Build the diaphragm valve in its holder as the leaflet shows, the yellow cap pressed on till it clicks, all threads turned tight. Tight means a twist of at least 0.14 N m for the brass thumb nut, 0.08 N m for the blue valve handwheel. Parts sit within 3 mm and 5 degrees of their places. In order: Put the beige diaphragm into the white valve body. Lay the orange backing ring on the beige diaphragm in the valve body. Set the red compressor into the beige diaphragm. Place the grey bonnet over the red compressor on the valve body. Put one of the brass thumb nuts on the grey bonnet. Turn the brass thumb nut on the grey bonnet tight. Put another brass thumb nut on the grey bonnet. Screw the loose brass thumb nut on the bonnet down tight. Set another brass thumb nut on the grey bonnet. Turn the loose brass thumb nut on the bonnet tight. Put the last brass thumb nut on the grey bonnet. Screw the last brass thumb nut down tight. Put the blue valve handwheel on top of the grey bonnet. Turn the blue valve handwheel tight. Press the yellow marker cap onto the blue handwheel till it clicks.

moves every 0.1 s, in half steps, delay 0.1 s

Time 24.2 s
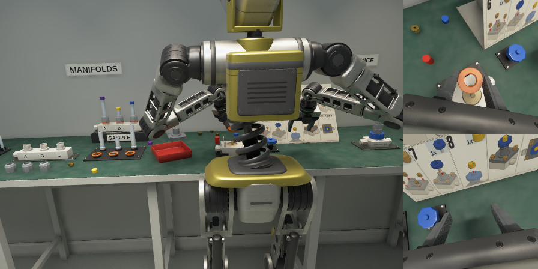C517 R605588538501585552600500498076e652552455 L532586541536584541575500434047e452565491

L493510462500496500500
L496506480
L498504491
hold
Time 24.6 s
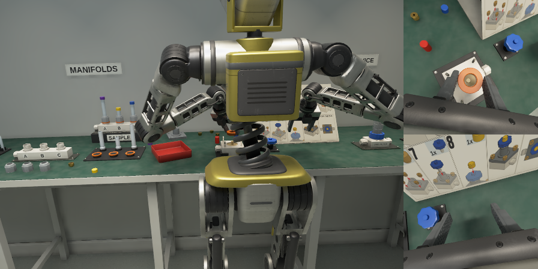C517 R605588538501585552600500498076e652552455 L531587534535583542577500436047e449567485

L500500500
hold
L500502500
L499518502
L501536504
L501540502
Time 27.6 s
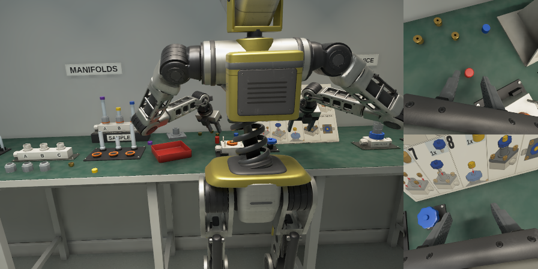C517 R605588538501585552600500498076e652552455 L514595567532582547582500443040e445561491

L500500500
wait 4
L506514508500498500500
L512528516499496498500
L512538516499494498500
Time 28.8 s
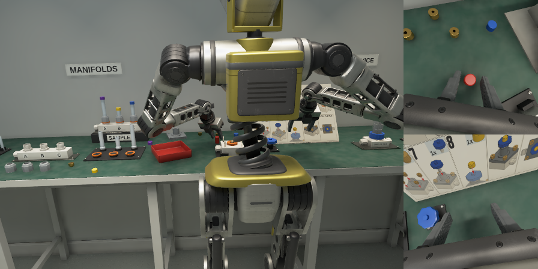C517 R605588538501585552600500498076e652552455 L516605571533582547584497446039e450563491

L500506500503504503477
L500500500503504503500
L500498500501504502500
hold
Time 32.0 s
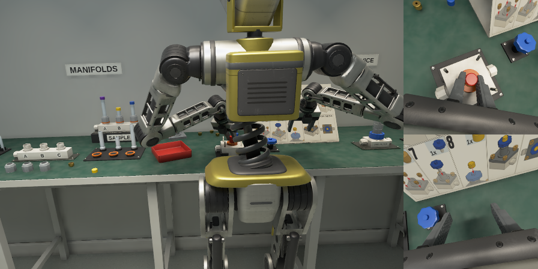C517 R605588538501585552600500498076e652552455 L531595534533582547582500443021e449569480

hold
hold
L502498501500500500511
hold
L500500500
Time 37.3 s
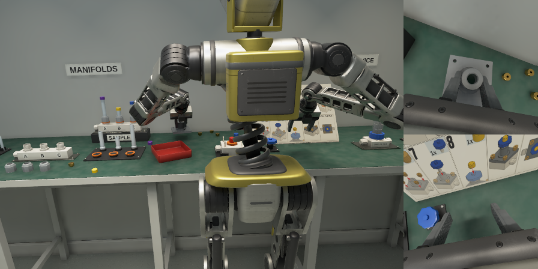C517 R605588538501585552600500498076e652552455 L471594591492582556599500514035e442553496

L573460411498508499500
L573464411498508499500
L575468410500508500500
L578476408500508500500
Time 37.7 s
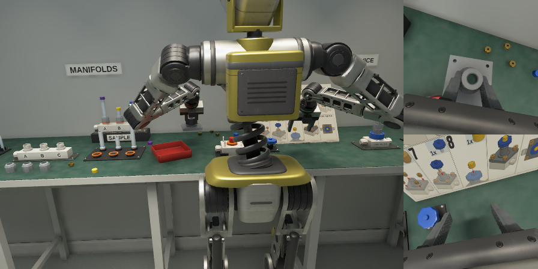C517 R605588538501585552600500498076e652552455 L486585572495582557600500508035e439556491

L578480408500508500500e509504505
L578486408500508500500e501482523
L578492408501508498500e503468539
L578500407499508498500e517468547
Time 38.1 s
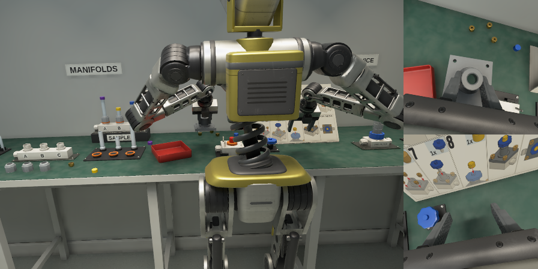C517 R605588538501585552600500498076e652552455 L502580551498582557600501502035e440556492

L578504407498508499500e534472554
L576506408498508499500e552478555
L572508413500506500500e563484554
L559506430500506500500e563482548
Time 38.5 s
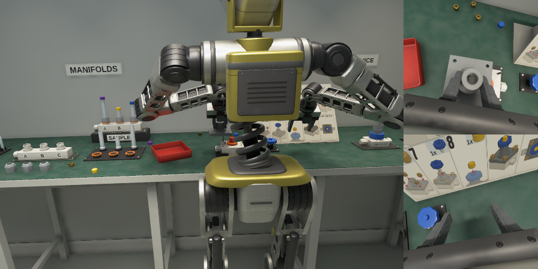C517 R605588538501585552600500498076e652552455 L519581531502582557600500496035e447550502

L543504448e553480539
L526502468e536484525
L516502482500502500500e521490515
Le508494507
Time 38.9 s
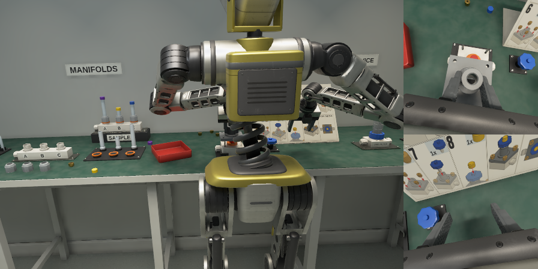C517 R605588538501585552600500498076e652552455 L528582519504582557600500494035e458547510

hold
hold
L501500517e497482510
L502504536e492464519
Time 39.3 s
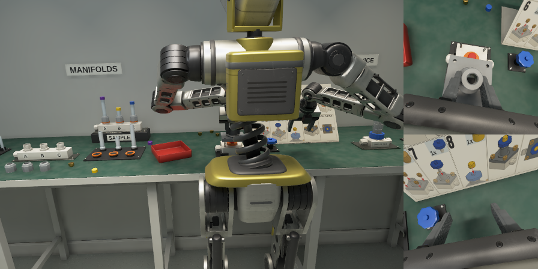C517 R605588538501585552600500498076e652552455 L529582518504582557600500493035e460546511

L503506553498498499500e491448524
L504506562499498498500e491442524
L504504556e494450519
L502506540e497472510
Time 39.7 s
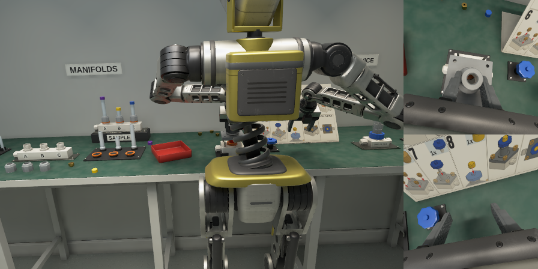C517 R605588538501585552600500498076e652552455 L530583529504582557600499494035e458536516

L500516521
L500526506500498500500
L500534500
L501536498
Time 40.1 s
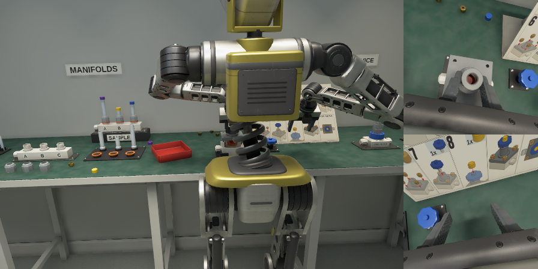C517 R605588538501585552600500498076e652552455 L530587534504582557600499495035e458534517

L500530500
L501524498
L501514498
hold
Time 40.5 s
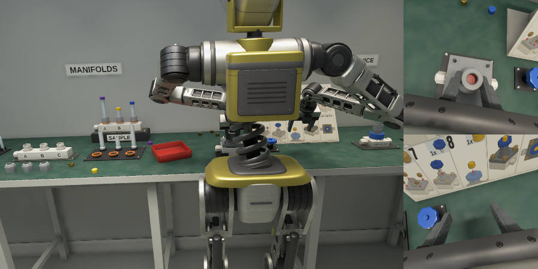C517 R605588538501585552600500498076e652552455 L530594534504582557600499495035e458537515

hold
L498502499500500500521
hold
hold
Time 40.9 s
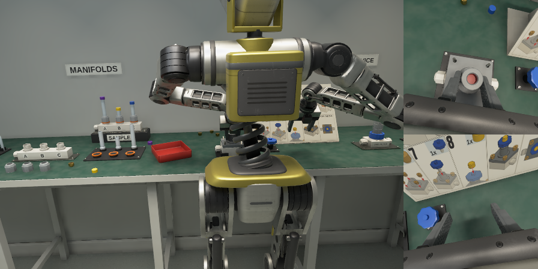C517 R605588538501585552600500498076e652552455 L530594534504582557600499495053e458538515

hold
L500486500
L500464500
L496454522500504500496
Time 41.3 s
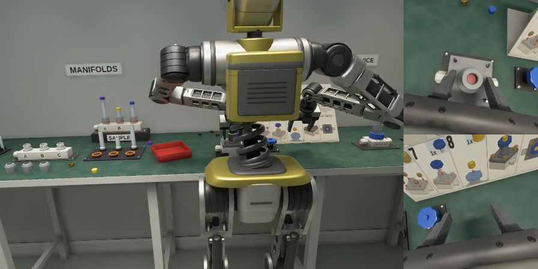C517 R605588538501585552600500498076e652552455 L530592534504582557600499495056e458537515

L489462559500508500500e471456506
L481484592500512500496e463460499
L474510613500516500500e464472493
L472526621502518501495e473486492
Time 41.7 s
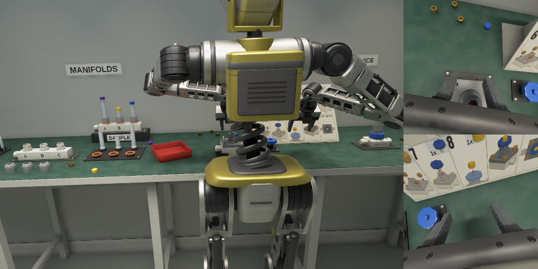C517 R605588538501585552600500498076e652552455 L528586546507582557599499489049e453530516

L471530623504518499500e487492496
L471532623502518499496e499494502
L470532622502518499500e512496508
L475526611504516499497
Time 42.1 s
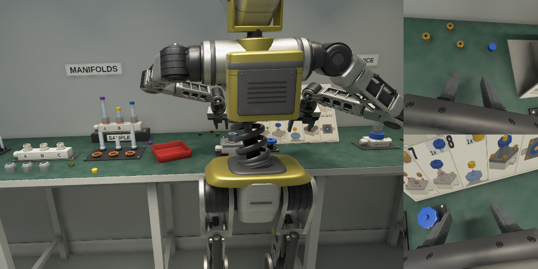C517 R605588538501585552600500498076e652552455 L521593576515581556597499475040e450527516

L481522590504512501500
L485516564502508501500
L490512539502506501500
L497506518
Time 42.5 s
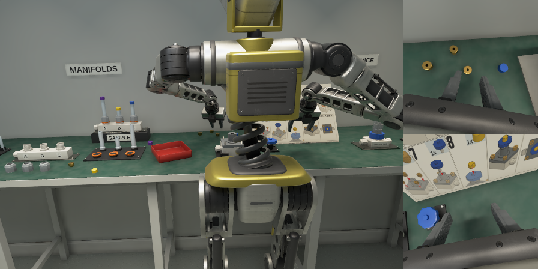C517 R605588538501585552600500498076e652552455 L517597593519580556595500468037e455528518

hold
hold
hold
L500502500
L501504502
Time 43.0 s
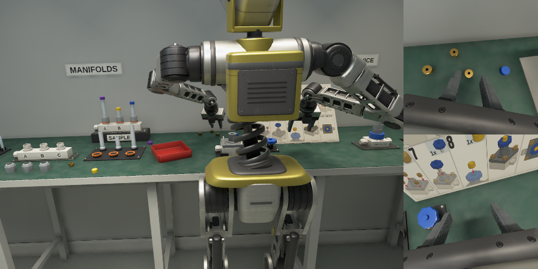C517 R605588538501585552600500498076e652552455 L517598595520580556594500466037e456528518

L503514509499498498500
L505526518499496496500
L506538521499496496500
L505542518499496498500
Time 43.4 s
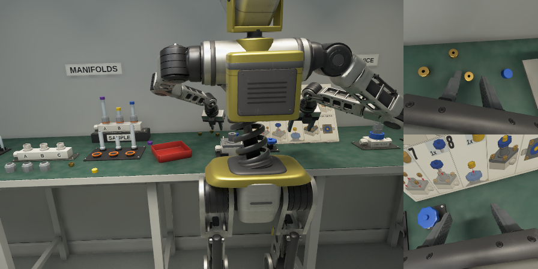C517 R605588538501585552600500498076e652552455 L517601597520580556595499468037e459530518

L503538511
L501530504
L500520500502502501500
L500506500501504502477
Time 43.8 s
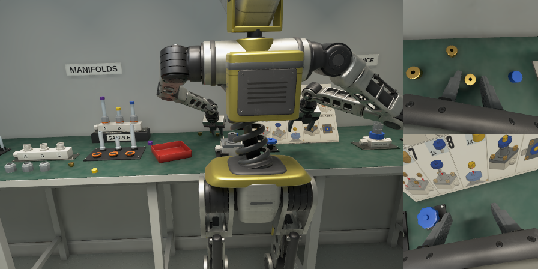C517 R605588538501585552600500498076e652552455 L518610600521580556595497469037e465535518

L500500500501504502500
L499500502501504502500
hold
L500500500499502502500
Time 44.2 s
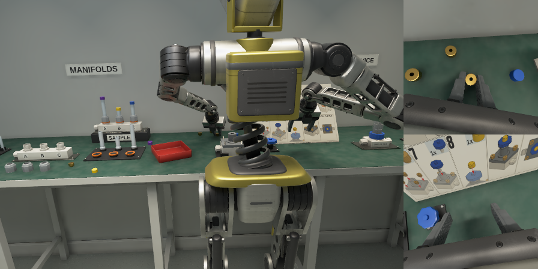C517 R605588538501585552600500498076e652552455 L518610600521580556594499466021e465536518

hold
L500500500500500500504
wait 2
L501478496
L505458485500502500500e474470505
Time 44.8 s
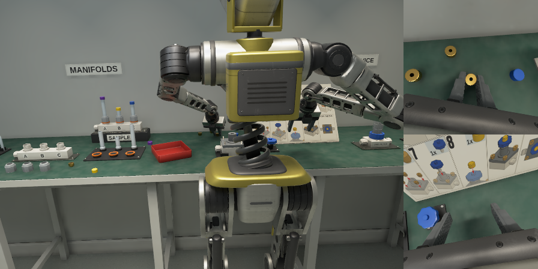C517 R605588538501585552600500498076e652552455 L518610600521580556594500466021e465535518

L518452453500510500500
L533458418498520501500
L539462397498524501500
L541462391498524499500
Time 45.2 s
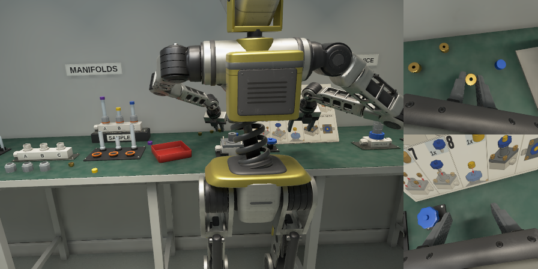C517 R605588538501585552600500498076e652552455 L522601590525580554591500459021e457529518

L544464388498524499500e464482489
L544462388500526500500e473480492
L544464388500526500500e481484494
L542466394501524498500
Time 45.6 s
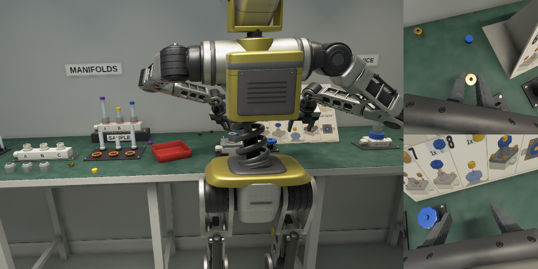C517 R605588538501585552600500498076e652552455 L531592566534580549582500443021e448525515

L535472412501520498500
L526478433500516500500
L519486458500510500500
L511492476500506500500
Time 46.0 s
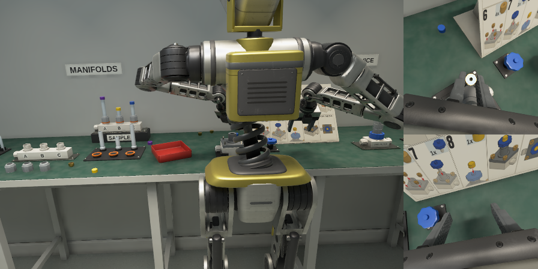C517 R605588538501585552600500498076e652552455 L538587548541580544573500432021e446525514

L505498489
hold
hold
hold
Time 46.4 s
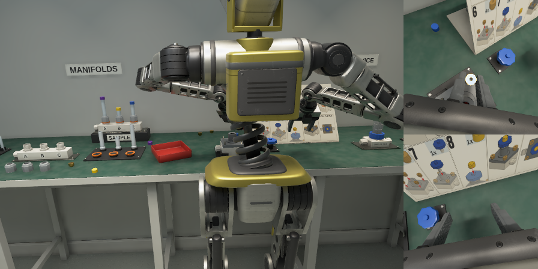C517 R605588538501585552600500498076e652552455 L540585543542580542571500429021e446525515

L500514500
L500526500e504510499
L502532501e504514499
L502530499e504514499
L501526498e503516497
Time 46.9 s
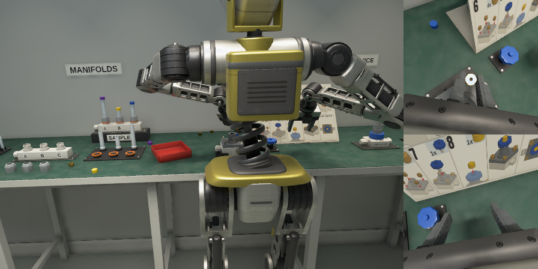C517 R605588538501585552600500498076e652552455 L540590543543580542571500429021e447527514

L498520499e501512496
hold
L500504500
L500500500
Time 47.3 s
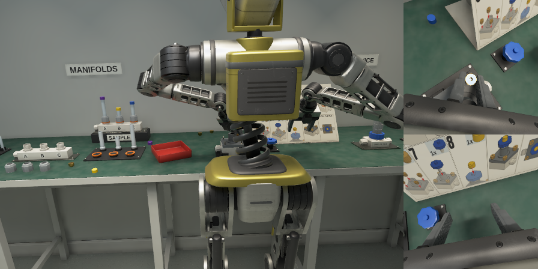C517 R605588538501585552600500498076e652552455 L540594543543580543571500429021e448529514

hold
L500498500500500500510
L500498500500500500507
L500500500498500501500
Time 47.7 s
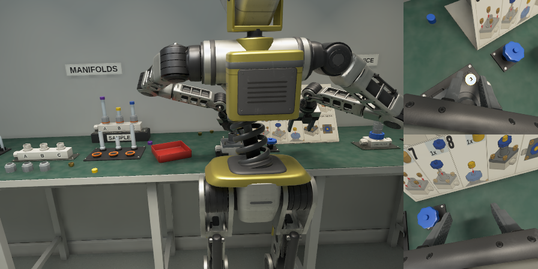C517 R605588538501585552600500498076e652552455 L540594543542580542571500429030e448529514

L501502502489500509500
L501504502482500520500
L500504500477500522500
L500504500476500524500
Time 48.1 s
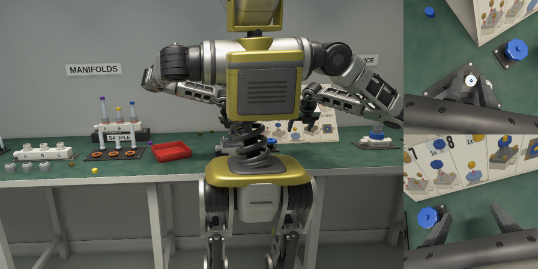C517 R605588538501585552600500498076e652552455 L540595543535587534571500429028e451526517

L498502499476500524500
L499502498476500524500
L499504498476500524500
L499504498474492524500
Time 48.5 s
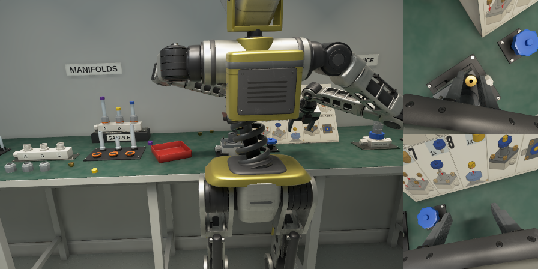C517 R605588538501585552600500498076e652552455 L540595543518597518571500429028e461521521

L497504497471454520500
L497502497472410517500e546504507
L499502498483388509500
L500500500495384503500
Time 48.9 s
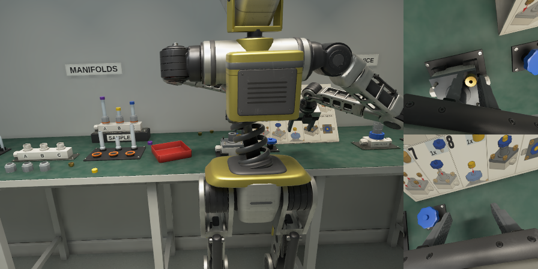C517 R605588538501585552600500498076e652552455 L539596542501600500595499468028e471521523

L500500500500382500500
L500500500500382500500
L500500500500382500500
L500500500500380500500
